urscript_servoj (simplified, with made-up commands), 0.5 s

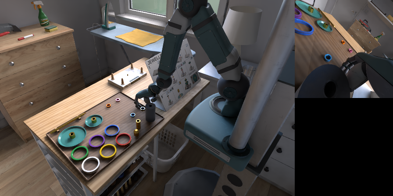R joints -14 30 141 -28 0, 451 114 841, 0 0 -100, 97 24 0, 33, tips 15 23 124, 24 71 125, 6 71 125. Torso joints 636. Base. Camera -139 668 1534, 56 -56 -61, -71 -71 0
servoj([-0.2462, 0.5296, 2.4609, -0.4937, 0.0032])
rq_move(167)
set_thumb([0.015, 0.023, 0.124])
set_index([0.024, 0.071, 0.125])
set_middle([0.006, 0.071, 0.125])
set_torso([0.636])
set_base([0.000, 0.000, 0.0000])

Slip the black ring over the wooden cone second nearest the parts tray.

servoj([-0.2466, 0.5304, 2.4610, -0.4954, 0.0034])
rq_move(202)
set_thumb([0.015, 0.029, 0.124])
set_index([0.024, 0.062, 0.125])
set_middle([0.007, 0.064, 0.125])
set_base([0.000, 0.000, 0.0001])
